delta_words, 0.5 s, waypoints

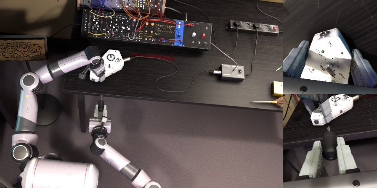R -1 1528 617, 0 32 95, 100 1 -1, 27. L -31 1575 823, 9 99 7, -69 1 72, 73. Camera 2347, 11 90 41, 99 -12 0

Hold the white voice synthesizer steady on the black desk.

R down 11 away 4 cw 1 close 26 L right 26 near 48 ccw 12 close 10
